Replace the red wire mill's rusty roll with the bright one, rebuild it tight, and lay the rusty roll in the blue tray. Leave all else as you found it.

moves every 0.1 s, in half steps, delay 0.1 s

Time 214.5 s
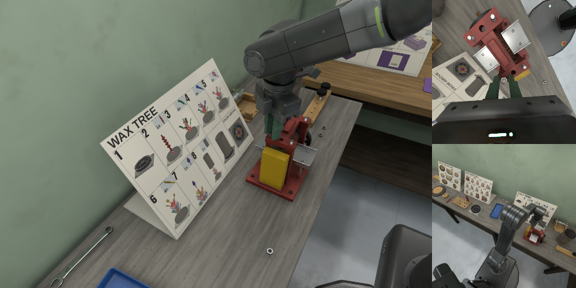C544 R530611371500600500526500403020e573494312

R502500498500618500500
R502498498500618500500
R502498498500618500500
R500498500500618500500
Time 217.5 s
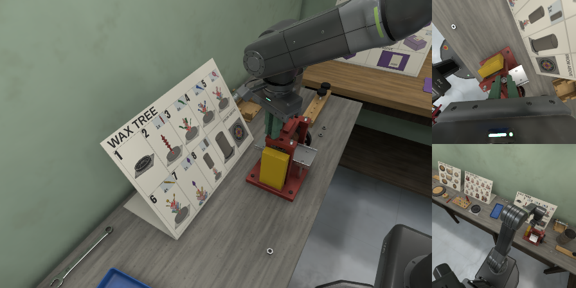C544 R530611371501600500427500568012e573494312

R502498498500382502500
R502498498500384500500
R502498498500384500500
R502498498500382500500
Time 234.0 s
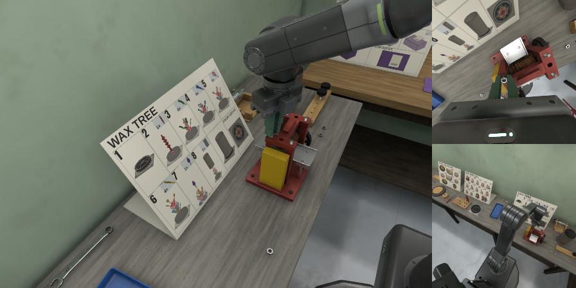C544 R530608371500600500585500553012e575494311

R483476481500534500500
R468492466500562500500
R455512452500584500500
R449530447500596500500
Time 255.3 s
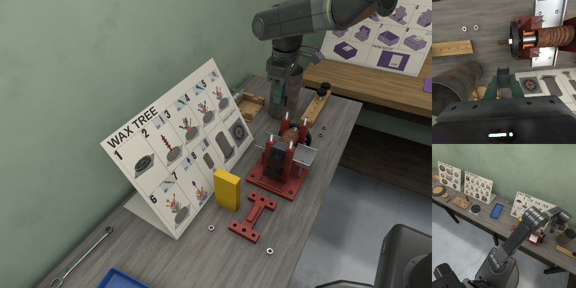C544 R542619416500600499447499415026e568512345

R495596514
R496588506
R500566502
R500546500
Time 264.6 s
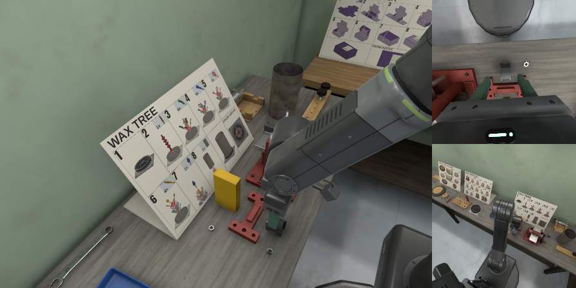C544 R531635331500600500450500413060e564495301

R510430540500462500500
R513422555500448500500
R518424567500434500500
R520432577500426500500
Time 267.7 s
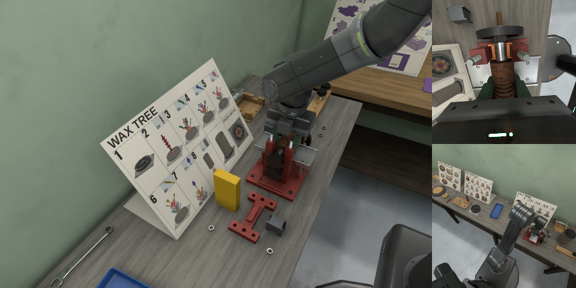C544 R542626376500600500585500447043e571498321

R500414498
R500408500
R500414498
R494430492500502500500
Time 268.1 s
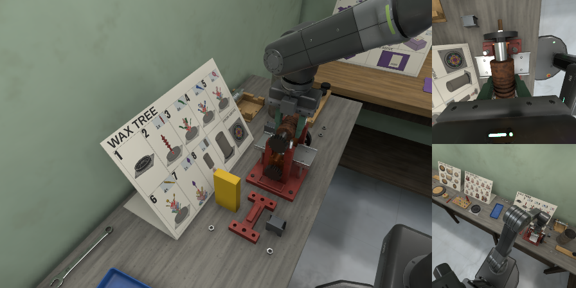C544 R542610376500600500585500447043e578493313

R487444485500506500500
R470462466500516500500
R455476442500524500500
R440488425500530500500
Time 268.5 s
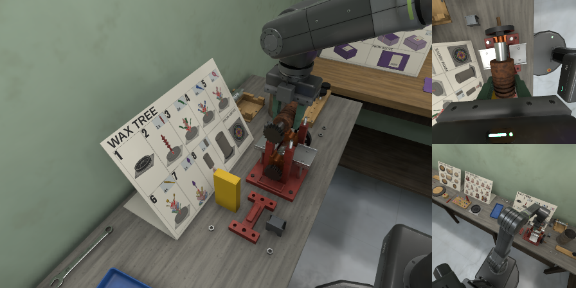C544 R536602369500600500578500438043e580491307

R434496417500534502500
R429502414500536502500
R429506414500536500500
R429508414500536500500
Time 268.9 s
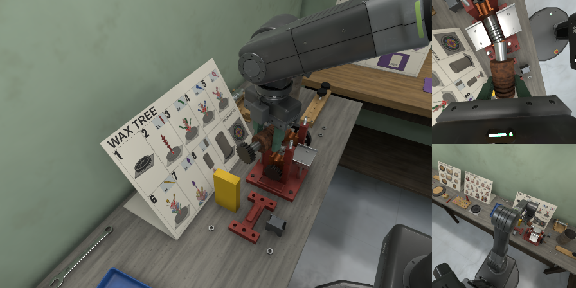C544 R521604351500600500559500419043e577491301

R432510415500536502500
R432512415500536502500
R432514415500536500500
R430514416498536500500
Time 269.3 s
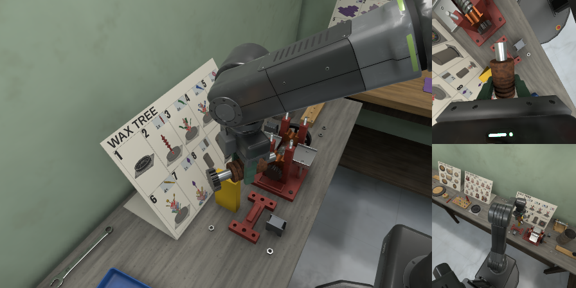C544 R508607335500600501538501408043e572492297

R432516417498536502500
R432518417500536502500
R434518417500536500500
R432520417500536500500
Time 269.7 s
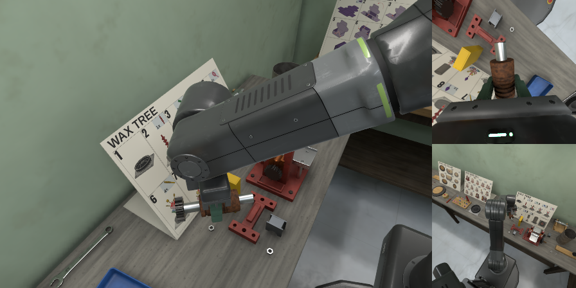C544 R491613315501600501509501400043e559497290

R432522417500536502500
R432524419500534502500
R434526419498534502500
R434528421498534502500
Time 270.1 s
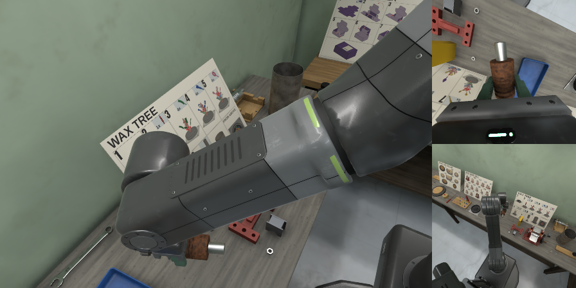C544 R476620297500600500483501402043e547503283

R436530423500534502500
R442532433500530502500
R453532444500524502500
R468528464498516500500
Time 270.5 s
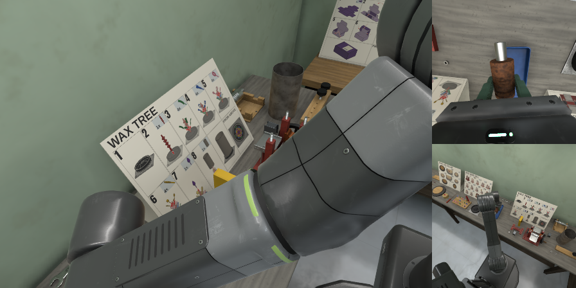C544 R464629283500600501461501408043e536511276

R483520479498510500500
R494508492
hold
hold
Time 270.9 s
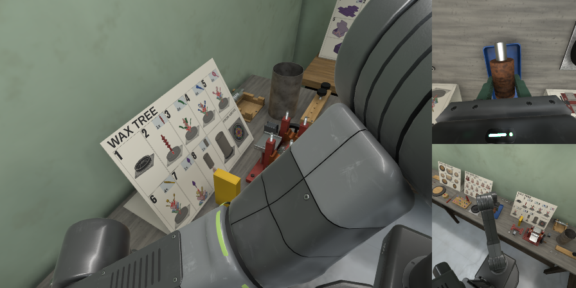C544 R461633280500600500457500410043e532515274

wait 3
R502492504
hold
hold
R504490500
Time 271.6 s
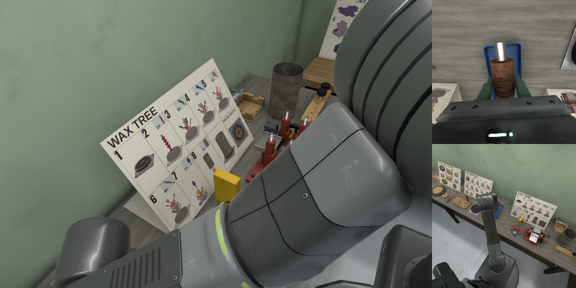C544 R461633280500600500457500410043e532515274

hold
R502492502
R492500506
R483510511
R473522515
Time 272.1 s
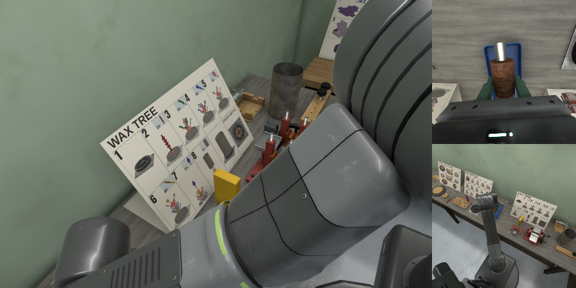C544 R460634281500600500457500410043e530517275

R469530518
R477538513
R490540507
R500532502
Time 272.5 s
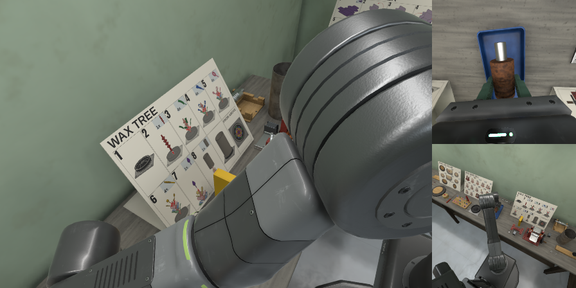C544 R454643284501600500457500410043e523524275

R502520500
R502514500
R502510500
hold
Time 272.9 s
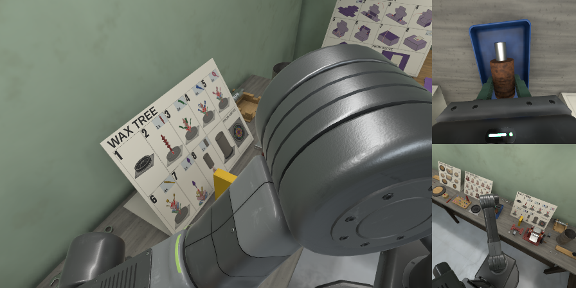C544 R454650284500600500457500410043e520527275

R504494500
hold
hold
R502490500
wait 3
R502498502500500500510
hold
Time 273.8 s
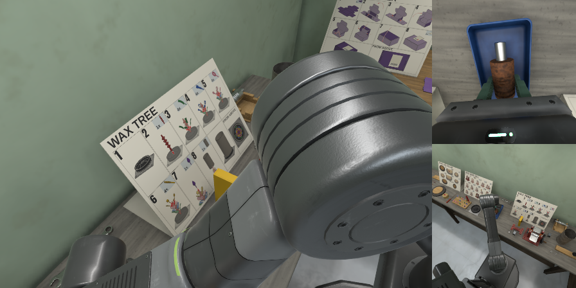C544 R454650284500600500457500410043e520527275

hold
hold
hold
hold
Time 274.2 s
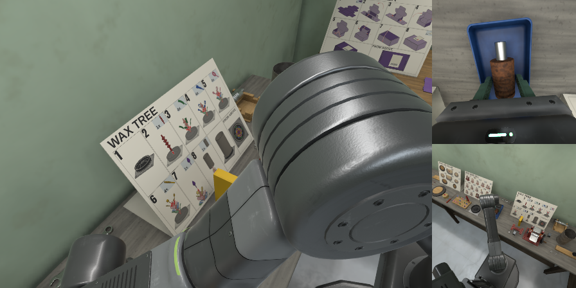C544 R453650284500600500457500410053e520528275

hold
hold
hold
hold
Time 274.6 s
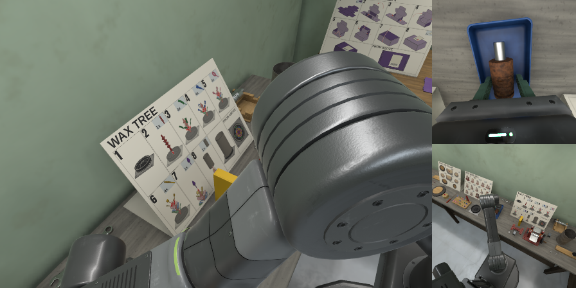C544 R454650284500600500457500410053e520528275

hold
R504480500
R504462500
R504444502500500502500
R509436510
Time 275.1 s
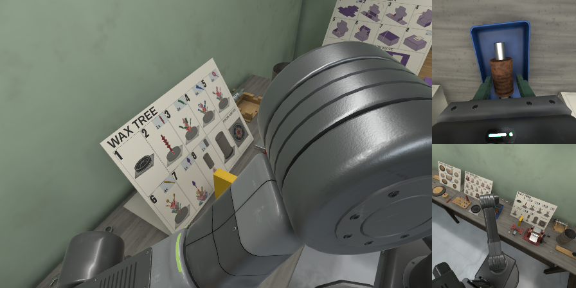C544 R454645284500600500457500410053e523524275

R521440527500496502500
R536450544502490502500
R549456564502486502500
R560458577502484502500
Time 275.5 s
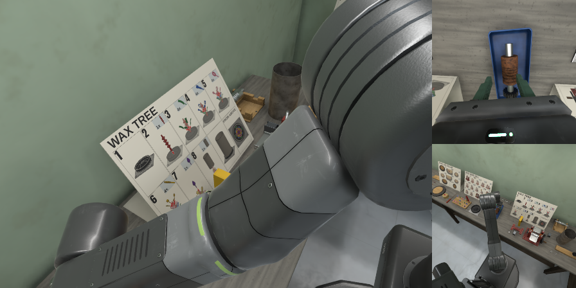C544 R458635289499600501460500408053e529517278

R565462587502484502500
R565466587502484502500
R563470587502482502500
R561470589504482502500
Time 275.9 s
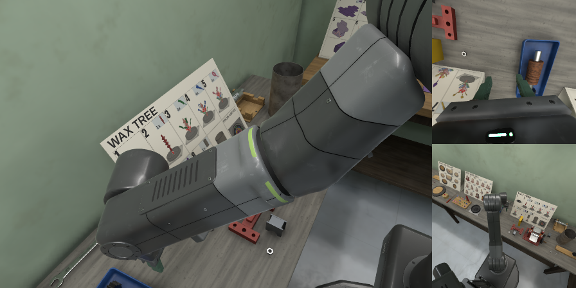C544 R472626309497600501473500404053e543506289

R561472591504482502500
R561474591504482502500
R559474591504482502500
R557474593504480502500
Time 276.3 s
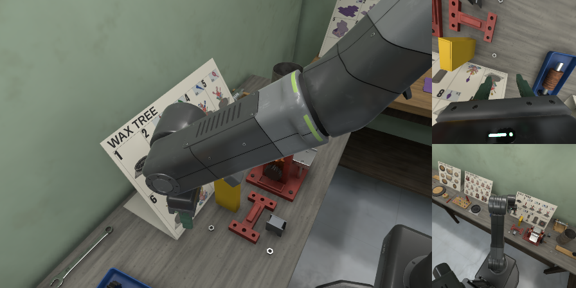C544 R483621326495600503485502401053e550502295

R557476593504480502500
R555478595504480502500
R553480595504480502500
R551480595504478502500
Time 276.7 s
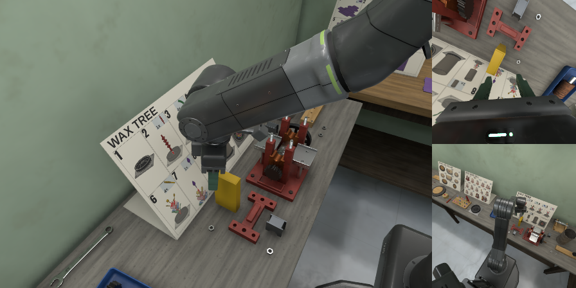C544 R496616349492600504502504400053e559498305

R547480598506478502500
R545480600506478504500
R543482600506478502500
R541482600506476502500
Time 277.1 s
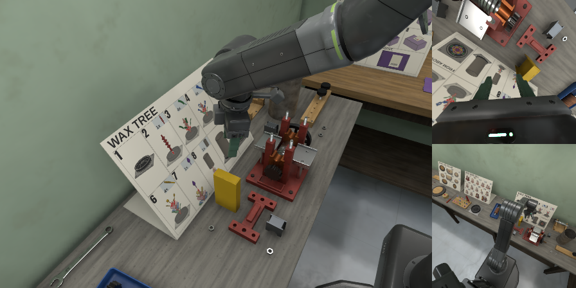C544 R506612370489599506518508402053e564498314

R537484602506476502500
R533486604508476502500
R529490605508474502500
R527490605508474502500
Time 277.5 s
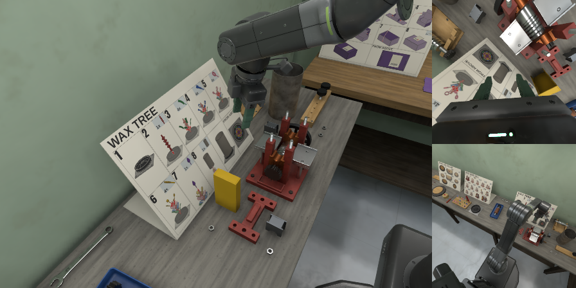C544 R513609392487599508536512407053e565502324

R524492607508474502500
R518494607508472502500
R512500608508472502500
R506504608510472501500
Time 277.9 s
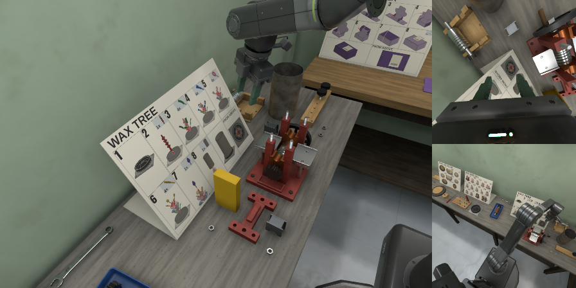C544 R517608416483598510554517418053e564509338

R500510608510470501500
R496516606510470503500
R489528603510472503500
R485538597510474501500
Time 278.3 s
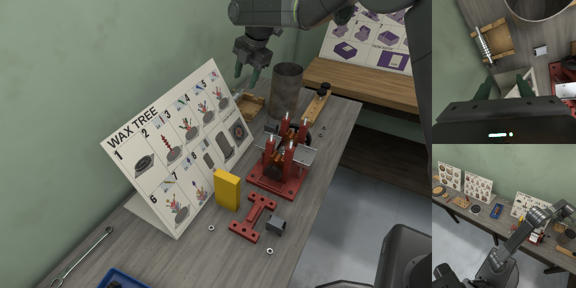C544 R517611440479597512570523433053e561523354

R482552581508478500500
R481560563508482502500
R486564541506486502500
R491562524504492502500
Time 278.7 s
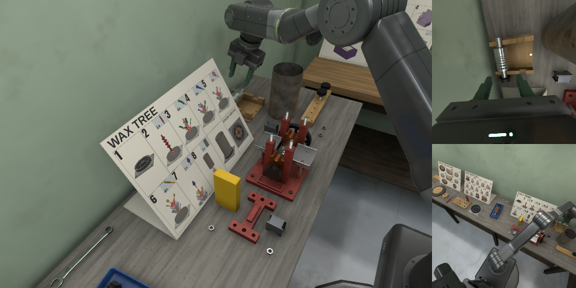C544 R513623456477596514580527446053e557540365

R495550510504496500500
R496536504
R498518498
hold
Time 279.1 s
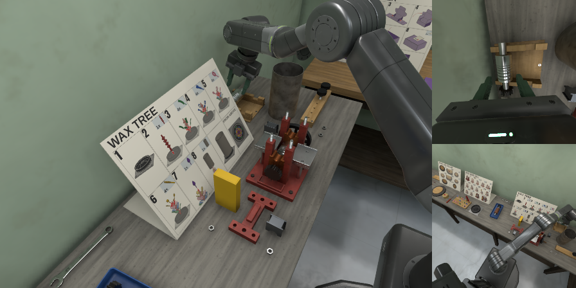C544 R512633459477596514582527449053e556545368

hold
hold
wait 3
R500498496
hold
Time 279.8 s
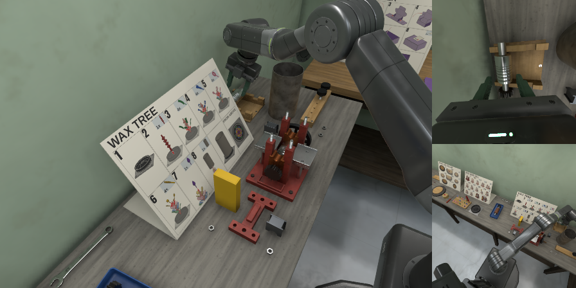C544 R512634459477596515581527449053e556545368

R500496496
hold
hold
R498510498
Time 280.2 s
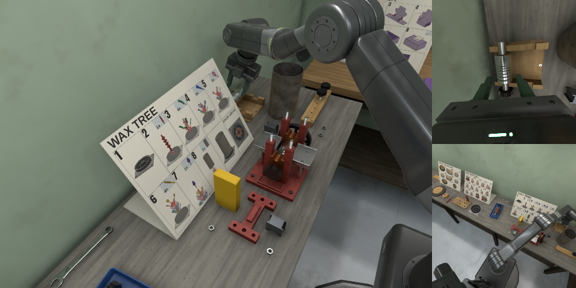C544 R512633459477596515581527449053e556545368

R496522500
R494532502
R492534502
R492536502
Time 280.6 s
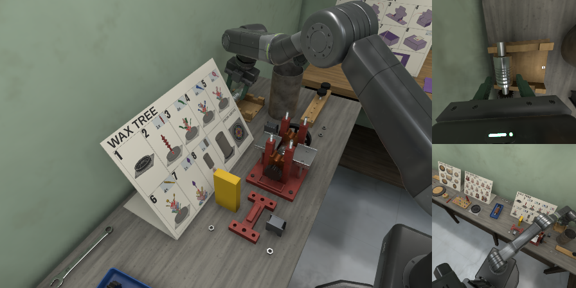C544 R511640459477596514581527449053e554549369

R492534504
R494528502
R494522500
R496510500
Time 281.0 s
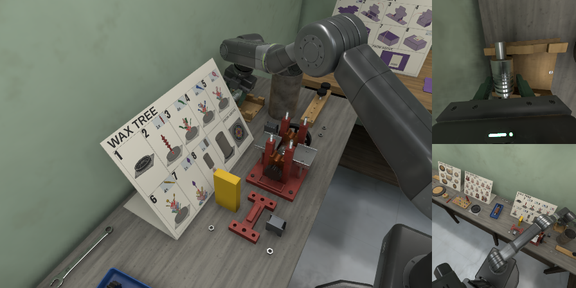C544 R509646460477596515581527449053e553554371

hold
R502496498
R502496496500500502476
hold
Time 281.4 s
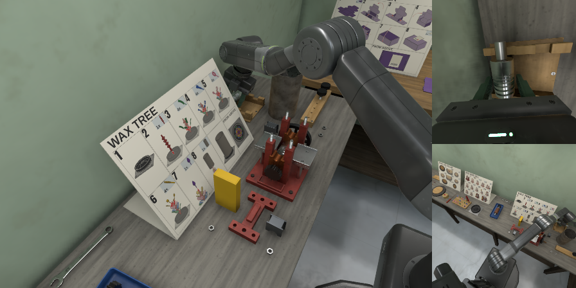C544 R509647461477596515581527449053e553555371

R502498498500500500500
hold
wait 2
R500480498
R502458498
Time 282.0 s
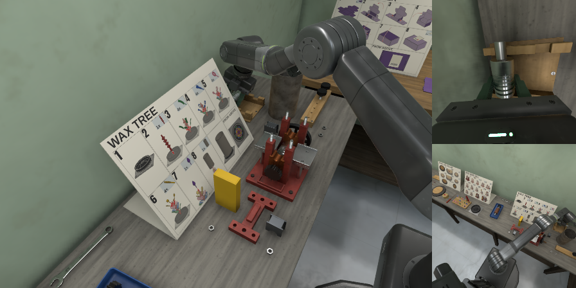C544 R509647460476596514581528449043e553555371

R502422498
R504396496
R509378489500500500500
R515378481500500498500
